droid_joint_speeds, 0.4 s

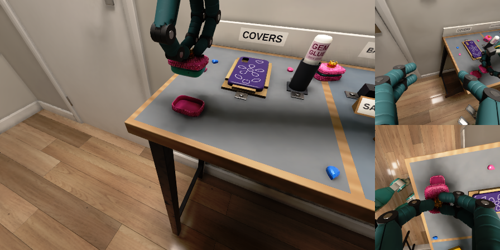R joints 91 39 -74 99 -90 87 -65, 427 -33 98, 1 0 -100, 81 -59 0, 6, tips 0 -13 130, 12 10 132, -12 10 131. L joints 54 75 -28 114 -90 57 -88, 518 195 249, 52 -56 -64, -73 -68 1, 75, tips 0 46 146, 12 -45 147, -12 -45 147. Torso joints 485. Base. Head -6 45. Camera 189 -8 193, 71 -7 -70, -10 -99 0

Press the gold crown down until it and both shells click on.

[-0.10, -0.03, -0.06, -0.02, -0.10, -0.10, 0.01, 1.00, 0.000, 0.000, 0.000, 0.000, 0.000, 0.000, 0.000, 0.000, 0.000, 0.00, 0.00, 0.00, 0.00, 0.00, 0.00, 0.00, 0.40, 0.000, 0.000, 0.000, 0.000, 0.000, 0.000, 0.000, 0.000, 0.000, 0.000, 0.000, 0.000, 0.000, 0.00, 0.00]
